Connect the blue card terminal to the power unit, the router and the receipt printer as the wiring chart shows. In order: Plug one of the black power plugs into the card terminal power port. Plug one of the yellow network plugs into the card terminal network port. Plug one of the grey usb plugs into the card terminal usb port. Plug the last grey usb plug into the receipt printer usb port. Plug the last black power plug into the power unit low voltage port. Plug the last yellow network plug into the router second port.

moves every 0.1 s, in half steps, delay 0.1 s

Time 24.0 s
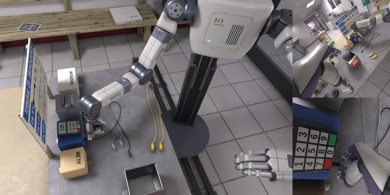C551 R447733371489576435514566574000t515536606i520550607m507545563r490542556l478541551e504689442 L589650310470594517593533484096t515512623i521394624m504394625r487393622l472396602e660634364

R504498501t503504498i500502498m500499507r500498506l501498505
R504496499t502497500i498512501r500498505
R504494499t502495500i498513501m500500509r500498507
R505488505t501495500i498512501l500500502
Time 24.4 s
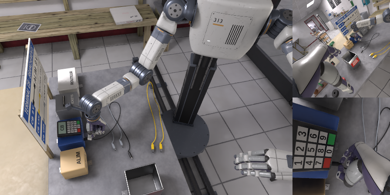C551 R448732371489575435514566574003t517534606i518559607m507543570r490540562l479539556e505689442 L589650310470594517593533484096t515512623i521394624m504394625r487393622l472396602e660634364

R506482511t500495500m500499503r500500504l500500502e495502513
R511472514504492503500m500500501
R518462514509484508500l500500502
R531456508515470517500
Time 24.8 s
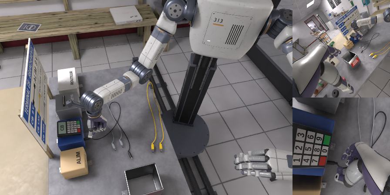C551 R450726374491577437508564577011t517529606i517566608m507543574r490540566l479539558e504689445 L589650310470594517593533484096t515512623i521394624m504394625r487393622l472396602e660634364

R544458503520460522500l500500502
R564464496524452525500
R573470494526452525500
R571480494522460523500
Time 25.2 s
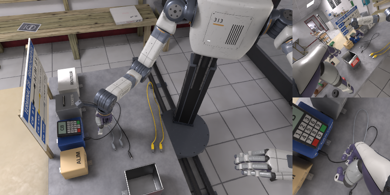C551 R463718374495585448472549583011t517529606i517566608m507544574r490540566l478539560e504690449 L589650310470594517593533484096t515512623i521394624m504394625r487393622l472396602e660634364

R560488494515468517500e498502508
R555496492511474514500e510506502
R557496491513472515500e576526478
R582498490519464518500e624536472
